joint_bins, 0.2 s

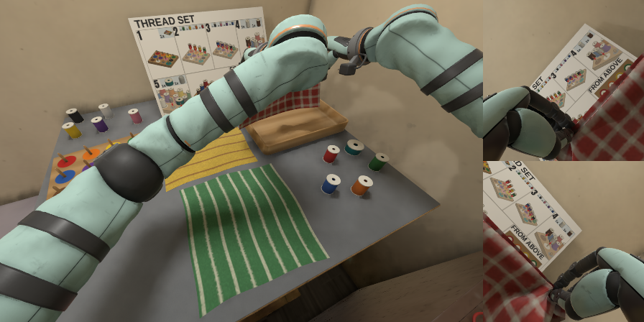R joints 93 61 -46 78 83 -54 30, 771 -194 179, 42 18 -89, 81 36 46, 0, tips 15 41 101, 18 51 106, 1 42 104. L joints 103 12 -41 72 51 -137 118, 695 -19 179, 42 19 -89, -81 -36 -46, 0, tips 12 -42 100, 19 -48 106, 4 -47 104. Torso joints 95. Base. Head 0 28. Camera 266 -1 384, 67 0 -75, 0 -100 0

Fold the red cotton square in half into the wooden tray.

124 125 132 114 128 143 108 0 128 128 128 128 128 128 128 128 128 139 124 111 105 114 158 121 0 128 128 128 128 128 128 128 128 128 128 128 128 128 128 128
